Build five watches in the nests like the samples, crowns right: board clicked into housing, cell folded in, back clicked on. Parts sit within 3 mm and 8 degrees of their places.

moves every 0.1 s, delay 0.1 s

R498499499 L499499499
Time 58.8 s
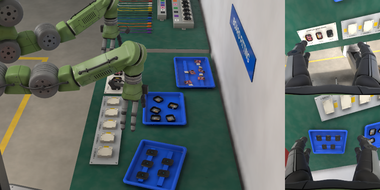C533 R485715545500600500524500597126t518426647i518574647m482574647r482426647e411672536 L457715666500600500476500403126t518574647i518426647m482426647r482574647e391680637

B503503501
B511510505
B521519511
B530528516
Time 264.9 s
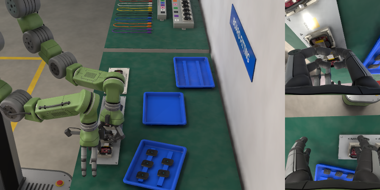C533 R446755528500600495502505600126t518426647i518574647m482574646r482426647e375712556 L460761561491597479593500462000t500500647i518489608m482489608r482512608e407707624

R499502501 L492500499
R499502501m500499501 L494498498
L496495498
L498492498
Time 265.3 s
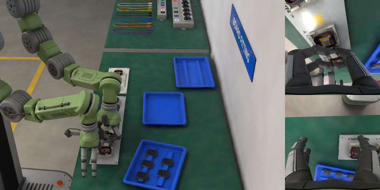C533 R446755528501600495502505600126t518426647i518574647m482575646r482426647e375712556 L457760560492598480593500462000t501500647i518489608m482489608r482512608e405708624

Rm500498501 L499491498t499500500
L499490497
L499491496
Rm500498501 L500492495
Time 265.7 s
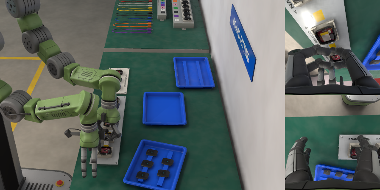C533 R446755528501600496502504600126t518426647i518574647m482575646r482426647e375712556 L457756559491597479593500462000t500500647i518489608m482489608r482512608e406707624

L500492493
R499500501 L499494491
R499498501m500497501 L499497491
R499496499 L499499492
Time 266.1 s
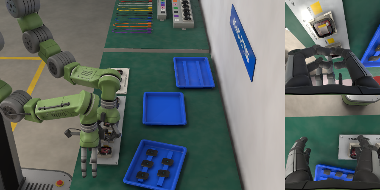C533 R446755528500600496502504600126t518426647i518574647m482574647r482426647e375712556 L457754555491597480592500462000t500500647i518489608m482489608r482512608e407704621

R498493496 L499500492
R498491491m500499500 L498500492
R499491486m500501500 L499500492
R499494484m500502499 L499502493
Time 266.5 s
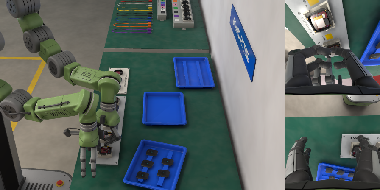C533 R446752525500600495502505600126t518426647i518574647m482572647r482426647e376711555 L457754551491598480593500462000t500500647i518489608m482489608r482512608e408702618

R499496484 L499504493
R499497485 L499503495
R499497486
R499497488 L498499501501499499500
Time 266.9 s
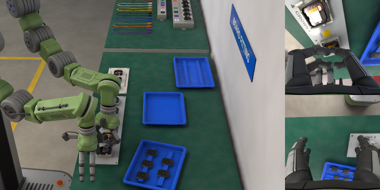C533 R446751518500600495502505600126t518426647i518574647m482574646r482426647e378709552 L457755548491598480593500462000t500498646i518489608m482489608r482512608e408701616

R499499490 L498495501503498498500
R499499493 L498491499505497496500t501502501
R499499496 L498487498507496494500t500501500
R498499498 L497487497508495493500
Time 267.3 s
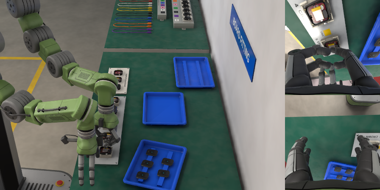C533 R446750513500600495502505600126t518426647i518574647m482574646r482426647e379709550 L457753548496599485594498465000t500500647i518489608m482489608r482512608e407700615

R498499499 L497488496508495493500t500499500
R499499499 L497491496507496495500
L497494497505497497500
L499497499503498498500
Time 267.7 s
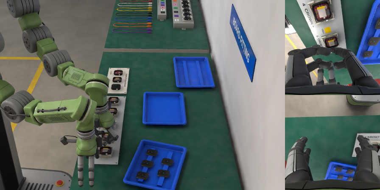C533 R446750512500600495502505600126t518426647i518574647m482574646r482426647e380708550 L456749546505600496596494471000t500500647i518489608m482489608r482512608e405696609

hold
hold
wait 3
R499499501
hold
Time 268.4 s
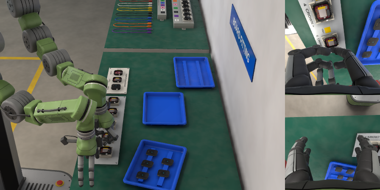C533 R446751512500600495502505600126t518426647i518574647m482574646r482426647e380708550 L456748546507600498596493472000t500500647i518489608m482489608r482512608e405695608

hold
B503498500
B513493500
B526486499
B536480499
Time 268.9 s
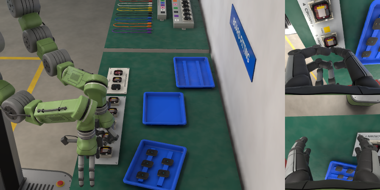C533 R447750512501600494502506600126t518426647i518574647m482574646r482426647e382708548 L457748545507600498596493472000t500500647i518489608m482489608r482512608e407695606

R504503498 B541478499
B539479499
B531483499
B519490500
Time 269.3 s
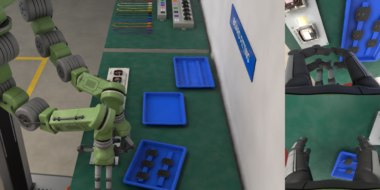C533 R464751499500600495502505600126t518426647i518574647m482574646r482426647e397708538 L475749533506600498596494472000t500500647i518489608m482489608r482512608e423694595

hold
L493495505
hold
hold
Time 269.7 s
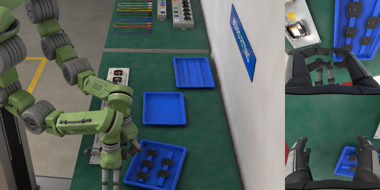C533 R467750497500600495502505600126t518426647i518574647m482574646r482426647e401708535 L478748530507600498596493472000t500500647i518489608m482489608r482512608e427695593

hold
hold
R500500500
hold
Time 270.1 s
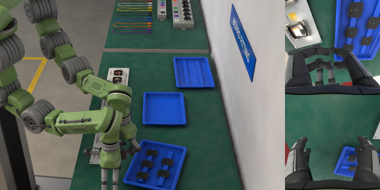C533 R468751497500600495502505600126t518426647i518574647m482574646r482426647e401708535 L478749530506600498596493472000t500500647i518489608m482489608r482512608e427694593

hold
hold
hold
hold
